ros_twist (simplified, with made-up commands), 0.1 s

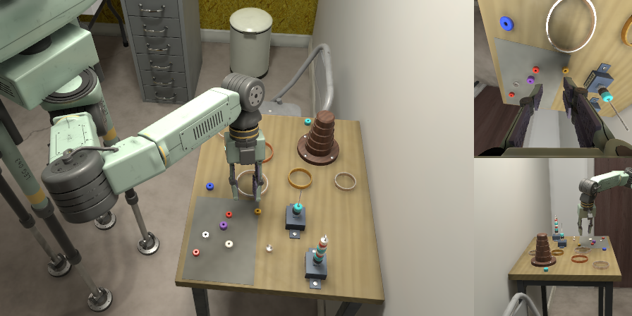R 633 94 87, 22 -26 -94, 76 65 0, 36. Base. Camera 911 -391 875, -34 54 -77, 84 54 1

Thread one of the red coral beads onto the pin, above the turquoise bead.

twist: {linear: {x: -0.041, y: -0.035, z: -0.048}, angular: {x: -0.01, y: 0.00, z: -0.67}}
gripper: {position: 0.036}
cmd_vel: {linear: {x: 0.000, y: 0.000}, angular: {z: 0.00}}
